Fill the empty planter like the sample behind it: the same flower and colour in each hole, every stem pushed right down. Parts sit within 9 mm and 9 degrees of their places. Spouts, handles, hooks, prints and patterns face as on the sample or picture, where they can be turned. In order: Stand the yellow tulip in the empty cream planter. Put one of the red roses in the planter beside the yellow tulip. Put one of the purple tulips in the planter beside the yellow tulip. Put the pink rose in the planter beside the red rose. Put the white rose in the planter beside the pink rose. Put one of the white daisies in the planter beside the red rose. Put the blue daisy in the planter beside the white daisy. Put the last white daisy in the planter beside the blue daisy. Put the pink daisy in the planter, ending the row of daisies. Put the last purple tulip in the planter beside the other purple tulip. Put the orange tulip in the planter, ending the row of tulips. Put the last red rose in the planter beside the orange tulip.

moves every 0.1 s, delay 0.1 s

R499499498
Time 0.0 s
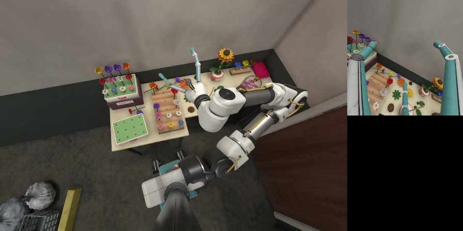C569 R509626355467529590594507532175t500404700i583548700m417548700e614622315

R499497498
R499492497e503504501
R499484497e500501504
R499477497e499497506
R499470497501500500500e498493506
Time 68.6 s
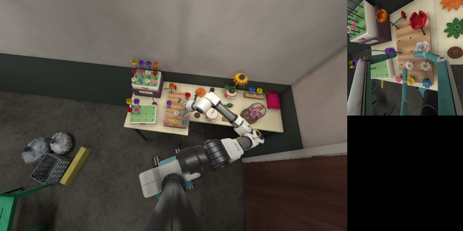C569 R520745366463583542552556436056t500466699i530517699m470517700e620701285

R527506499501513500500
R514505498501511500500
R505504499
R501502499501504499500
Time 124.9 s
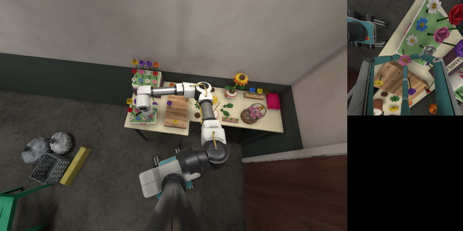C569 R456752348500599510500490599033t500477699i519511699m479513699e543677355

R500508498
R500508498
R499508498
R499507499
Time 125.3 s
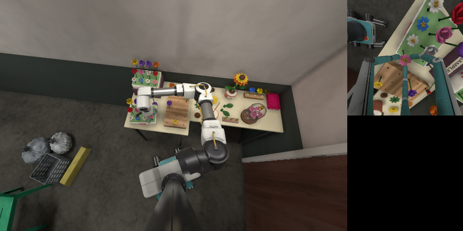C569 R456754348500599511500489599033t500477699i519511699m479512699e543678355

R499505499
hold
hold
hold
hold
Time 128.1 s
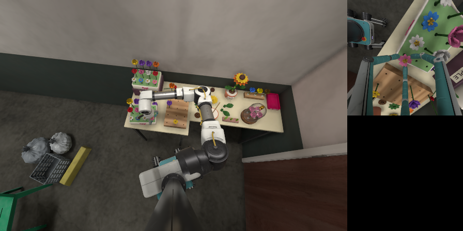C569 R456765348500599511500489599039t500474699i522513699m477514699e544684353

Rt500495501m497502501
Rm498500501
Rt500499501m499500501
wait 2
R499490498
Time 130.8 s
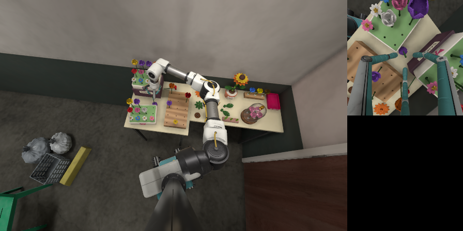C569 R459747391483599498488500599051t500468700i528516699m472516700e552674355

R497514498t500512500i491495501m510494500
R496522498t500513500i490494500m511494500
R495525498t500503499i496498499m504498499
R495526498t500507498i491495497m509495497
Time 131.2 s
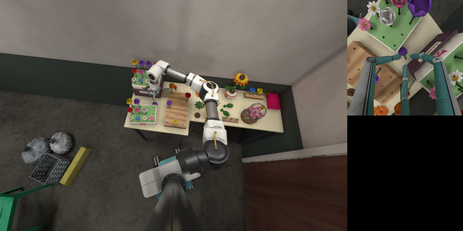C569 R458752391483599498488500599029t500481700i519511700m482510700e552676355

R495525498t500501500i499500500m501500500
R496521498t500506499i494497499m506496499
R497517498t500508498i491495497m509495497
R498509499t500500501i500499500m500500501
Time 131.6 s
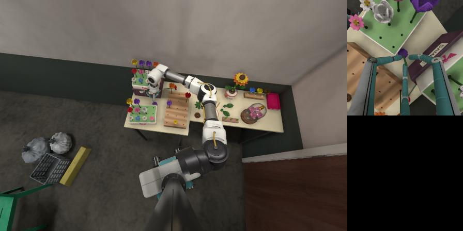C569 R457760391483599498488500599019t500484699i515509698m487508698e550680354

Rt500496502i503502502m496503502
Ri506503503m493504503
hold
hold
Rt500506500i496498500m504497500
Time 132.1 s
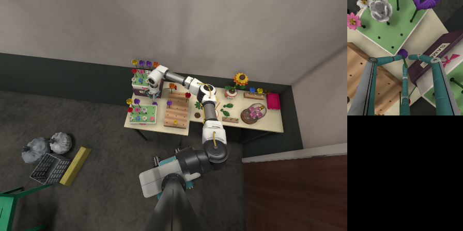C569 R457762391483599498488500599022t500482700i515509699m485509700e549681354

hold
Rt500506500i496498500m505497500
Rt500506500i496497500m505498500
Rt500506500i496497500m505498500
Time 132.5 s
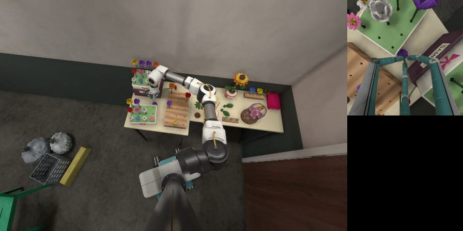C569 R457762391483599498488500599011t500489700i511507699m489506700e549681354

Rt500506500i496497500m505497500
Rt500505500i495498500m505497500
Rt500501500i495498500m500499500
Rt500505498i495497498m506496497
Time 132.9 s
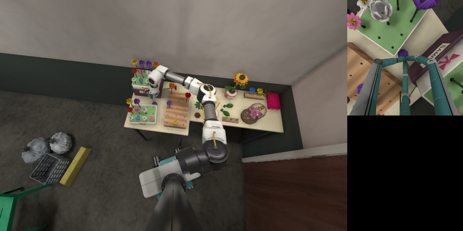C569 R457762391483599498488500599003t500494701i508504700m493505701e549681354

Rt500507496i493496496m509494495
Rt500506497i496498497m507496496
Rm506496497
Rt500504499i495497498m506496498
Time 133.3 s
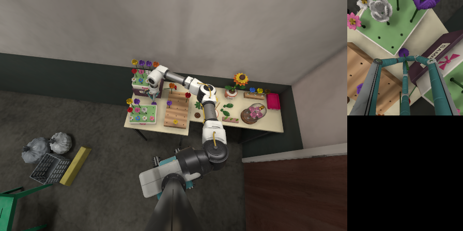C569 R457762391483599498488500599001t500495699i507504699m493505699e549681354

hold
hold
hold
R499488499
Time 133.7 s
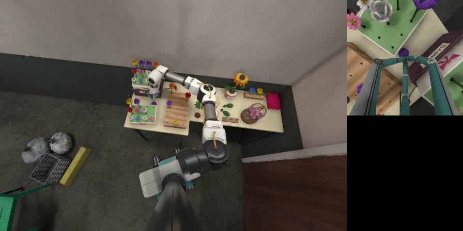C569 R457762391483599498488500599001t500495700i508504699m493505700e549681354

R499478498
R500472498503497500500
R502474497506494499500
R506478495510489498500
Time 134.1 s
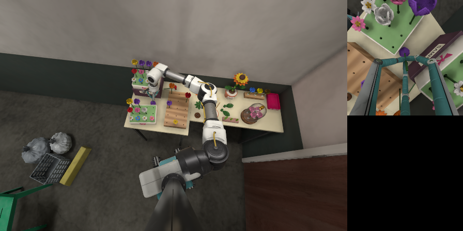C569 R457756391483599500487498599001t500495700i507504699m493505700e550678354

R511481493513486496500
R517484491516484495500i494498498
R522486489516483494500
R527488488516483494500
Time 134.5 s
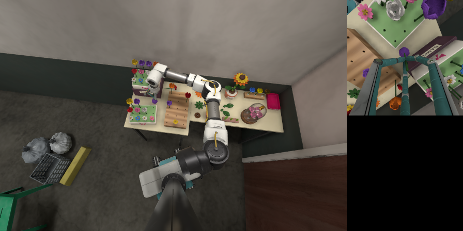C569 R461750390486598512471484594001t500495700i507504699m493505700e555674355

R531489488516483493500
R535492487516483492500
R538493486515484491500
R540496485515484490500
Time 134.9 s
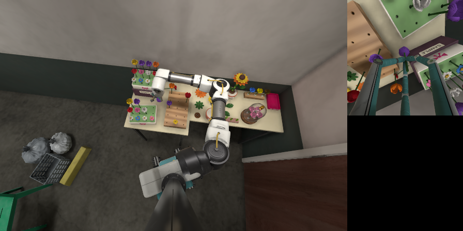C569 R472747387490595528452471583001t500495700i507504699m493505700e565669354

R540497485515484490500
R539500485515484489500
R539502485514485488500
R537504485514485487500
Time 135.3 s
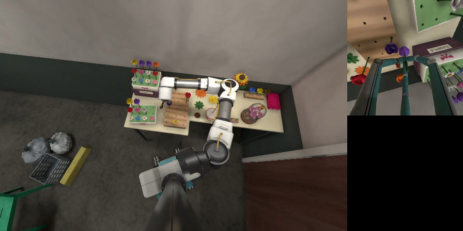C569 R485746384494590543434464566001t500495700i507504699m493505700e576666352

R534505487514485487500e524499490
R530507488514486486500
R526509489514487486500
R520511490513488485500
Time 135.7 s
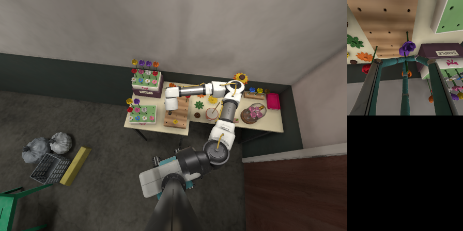C569 R498748381499582558418467546001t500495700i507504699m493505700e583665349

R515512492512488486500
R509511494510491488500
R504508496508493491500
R501506497505496494500
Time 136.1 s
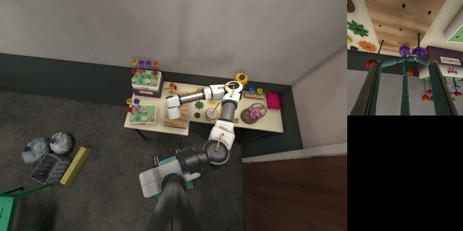C569 R502751380503575567409474533001t500495700i507504699m493505700e582667349

R500504498
R500504498
R500503499
R499502499
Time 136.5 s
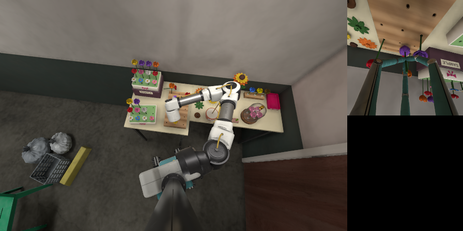C569 R503753379504572569408476530001t500495700i507504699m493505700e580668350

hold
Rm507495497
hold
hold
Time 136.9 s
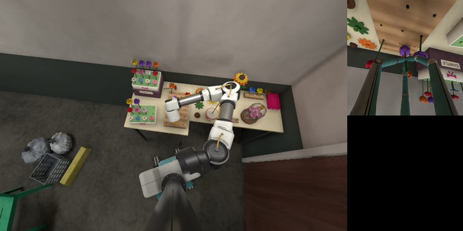C569 R502754379504572569408476530001t500495700i507504699m493505700e580668350

R503502504
R505505509
R505509506
R502512499
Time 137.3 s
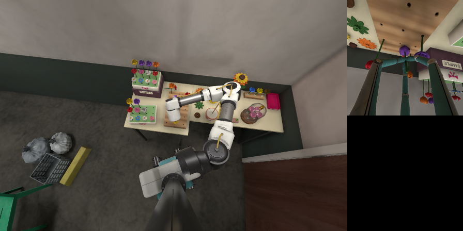C569 R504755381504572569408476530001t500495700i507504699m493505700e581668349

R498514491501499500500
R495516486
R495518484
R494519484500500500500
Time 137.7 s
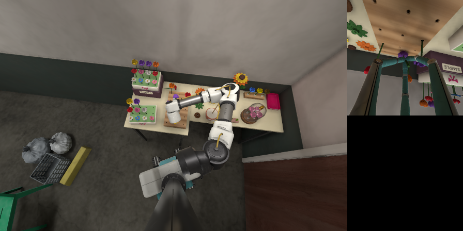C569 R503760379503572569408476529001t500495700i507504699m493505700e580671349

R495521485
R495522487
R496524489t500504499m507497498
R497524491
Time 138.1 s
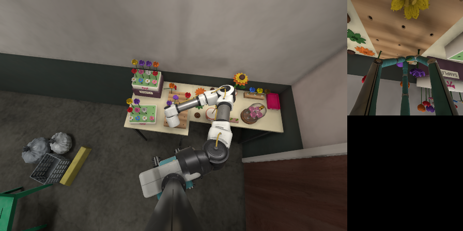C569 R502767375504572569408476530002t500495700i509504700m493504699e576676349

R498522493
R498518496
R499511497
hold
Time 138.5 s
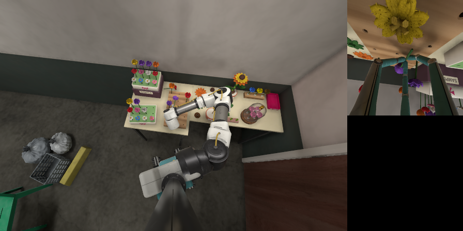C569 R501774373504572570408476530004t500494700i511505701m494505699e574681349

hold
R499500499i489496495m506498498
hold
Ri488496495
hold
Rt500503499i491496497m505499499
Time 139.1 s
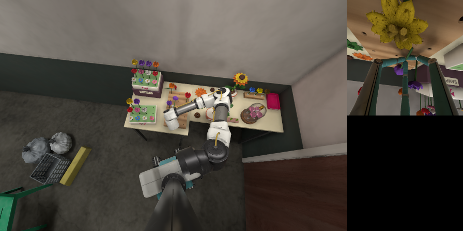C569 R501775373504572569408476530005t500494700i511506701m493505699e573682349

Rt500501500i497499499m502499500
Rt500499500i501500500m499500500
Rt500498500i501501500m499501500
Rt500498500i502501500m498501500
Rt500497500i502501499m497502500
Rt500493500i504502499m494503500
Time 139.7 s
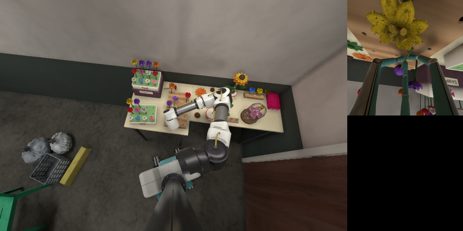C569 R501775373503572569408476530008t500492700i513507701m492506699e573682349

Rt500488500i507504499m490505501
Rt500489499m491505501
Ri504502499m495502500
Ri502501500m499500500
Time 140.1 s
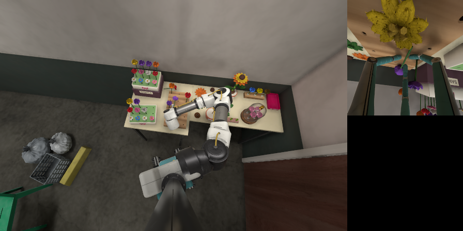C569 R501775373503572569408476530028t500480700i517510700m482511699e573681349

Ri502501500
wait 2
R500490497
R499480494
R499468491i500500501
R499462489500501501500i499499500
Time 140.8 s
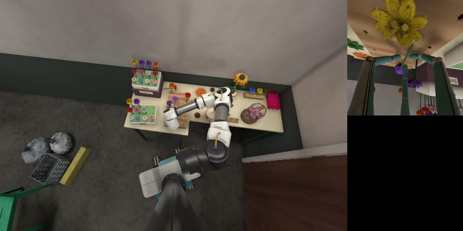C569 R501773372503572569408476530030t500479699i519511699m482510699e574680349

R499466490499504504500
R498474493497509509500
R498481496496513513500
R498484498495516515500
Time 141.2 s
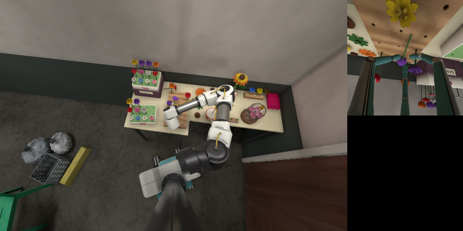C569 R501762370503573568410473533029t500479699i518510700m482510699e576676350

R499485499494517516500
R498485500494517516500
R499486502494518516500
R499486503494519516500
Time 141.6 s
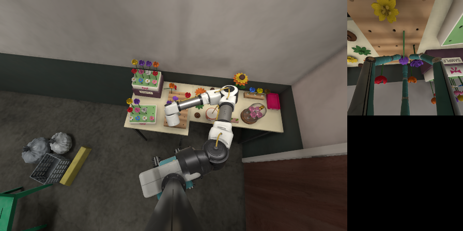C569 R500758369502578563424460551029t500479699i518510699m482510699e580675348

R500487505494519516500
R500487506494519516500
R501488507494519515500
R501489508494519515500
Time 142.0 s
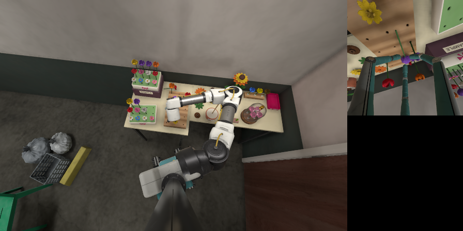C569 R500754370500582557445452569029t500479699i518510699m482510699e585674346

R501490509493520514500
R501490509493520514500
R502491510493520513500
R502491510493520513500
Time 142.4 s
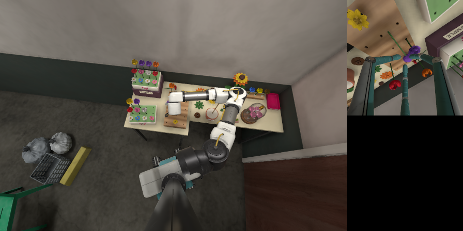C569 R501751373498586551470451582029t500479699i518510699m482510699e589673344

R502492511493520513500
R502493512493521513500
R503494513493521512500
R503494513493521511500
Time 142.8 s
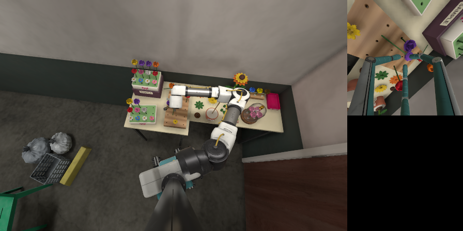C569 R501749377496590544498456590029t500479699i518510699m482510699e592673342

R503495513493521511500
R503496513492522511500
R503496513492522510500
R503497513492522510500
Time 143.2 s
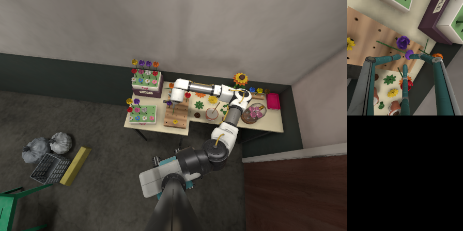C569 R502748381495593538525465590029t500479699i518510699m482510699e594673341

R503497513492522509500
R503498514492522509500
R503499514492522508500
R502500513492522508500
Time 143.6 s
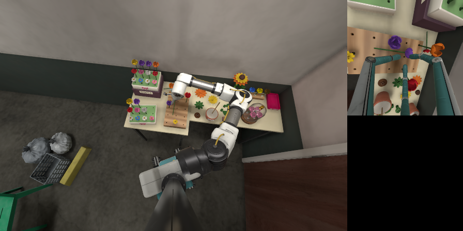C569 R504748385493595530551477583029t500479699i518510699m482510699e594674340

R502500513492522508500
R502501512492523507500
R503502512492523507500
R503503511492523506500
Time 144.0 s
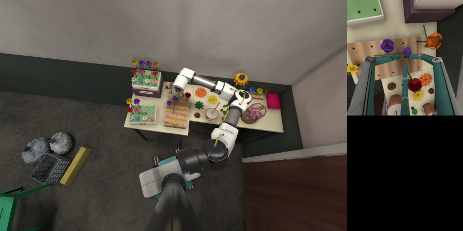C569 R505748390491597523572490569029t500479699i518510699m482510699e594675340

R503504511492523506500
R502504511492523505500
R502505510491523505500
R501506509491523504500
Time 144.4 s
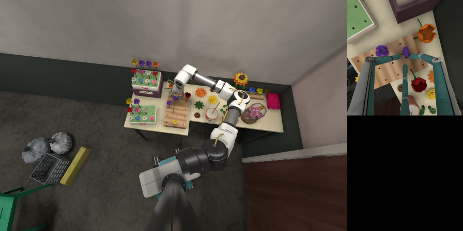C569 R506750393489598515589503545029t500479699i518510699m482510699e591677341

R501507508491523504500
R501508507491523503500
R501508506491523503500
R501508505491523502500
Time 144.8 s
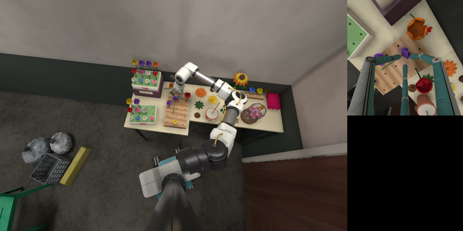C569 R506753396488599508597510523029t500479699i518510699m482510699e590679341

R501508504492522502500
R500508503492519502500
R499507501494515501500
R499505500496510501500
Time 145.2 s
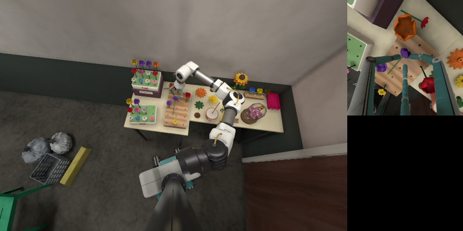C569 R506756397486599501599514497029t500479699i518510699m482510699e587681342

R499503499498506500500
hold
hold
hold
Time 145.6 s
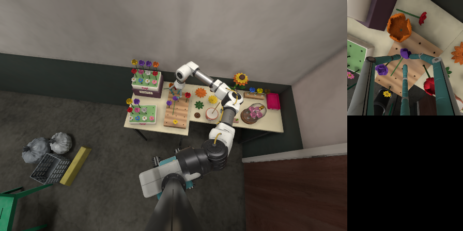C569 R506757397486599499598514487029t500479699i518510699m482510699e586682342

R499507499t500497500i503502500m497502500
R497514499500501500500t500491500i508505500m492505500
R496522498t500488500i511506500m489506500
R496525498i508505500
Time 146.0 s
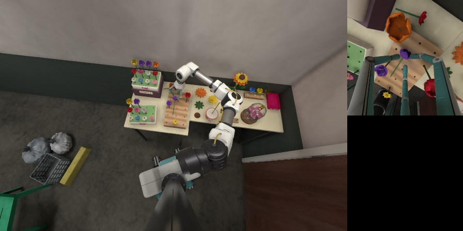C569 R506760397486599499598514486036t500475699i521512700m479512699e585683342

R496526497
R496524498
R496520499
R497515499
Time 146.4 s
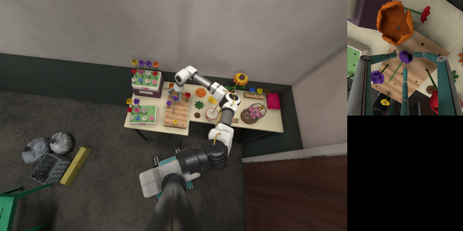C569 R505768397486599499598514486054t500466699i529517700m471517699e583686342

R498509498
hold
hold
hold
